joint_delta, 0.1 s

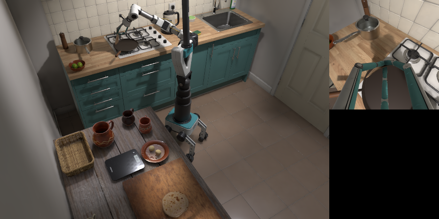R joints 90 28 -52 81 -126 88 -31, 789 -74 236, 65 13 -75, -19 -92 -33, 1, tips 0 -4 200, 5 2 201, -7 7 201. Torso joints 277. Base. Camera -757 1643 1364, 37 -62 -69, -86 -51 1

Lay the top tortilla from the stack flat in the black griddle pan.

R466541500565501493525501t500510497i486493494m512490495 B500500500
